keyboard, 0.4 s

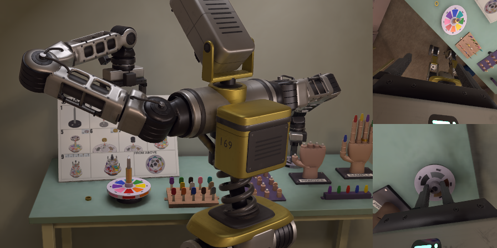R 458 747 1896, 0 100 0, 12 0 99, 27. L -171 409 1392, 0 100 0, 81 0 59, 110. Base. Camera 774, 1 31 95, 100 -3 0

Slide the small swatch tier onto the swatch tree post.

R> a1 r18 x7
